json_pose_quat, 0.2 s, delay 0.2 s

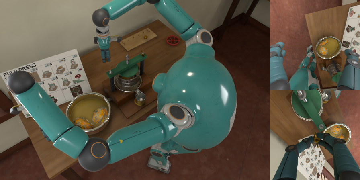R 465 -11 343, 0 1 -100, -49 87 1, 7, tips 0 -10 145, 12 11 146, -12 16 146. L 498 406 391, 0 0 -100, 71 -70 0, 126, tips 0 88 137, 12 -87 139, -12 -87 139. Base. Camera 64 597 1104, 20 -52 -83, -92 -39 2
{"right": {"position": [0.465, -0.011, 0.343], "rotation": [0.001, 0.254, -0.967, -0.005], "gripper": 0.007, "thumb": [0.000, -0.010, 0.145], "index": [0.012, 0.011, 0.146], "middle": [-0.012, 0.016, 0.146]}, "left": {"position": [0.498, 0.406, 0.391], "rotation": [0.000, -0.922, -0.386, -0.001], "gripper": 0.126, "thumb": [0.000, 0.088, 0.137], "index": [0.012, -0.087, 0.139], "middle": [-0.012, -0.087, 0.139]}, "base": [0.000, 0.000, 0.000]}

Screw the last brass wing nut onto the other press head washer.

{"right": {"position": [0.474, 0.027, 0.333], "rotation": [0.001, 0.252, -0.968, -0.006], "gripper": 0.000, "thumb": [0.000, 0.000, 0.141], "index": [0.012, 0.005, 0.144], "middle": [-0.012, 0.002, 0.141]}, "left": {"position": [0.498, 0.405, 0.391], "thumb": [0.000, 0.087, 0.138], "index": [0.012, -0.086, 0.139], "middle": [-0.012, -0.086, 0.138]}}
